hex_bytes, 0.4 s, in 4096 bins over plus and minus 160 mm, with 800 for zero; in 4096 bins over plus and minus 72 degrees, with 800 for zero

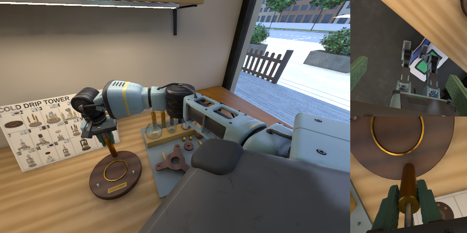R -291 424 362, 0 100 0, -94 0 -35, 25. L -277 151 -62, 0 100 0, 64 0 77, 110. Base. Head -50 38. Camera 555, 0 62 79, 100 0 0

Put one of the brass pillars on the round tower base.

8008068037FA801D3BD2E800800800800800800000800800800800800
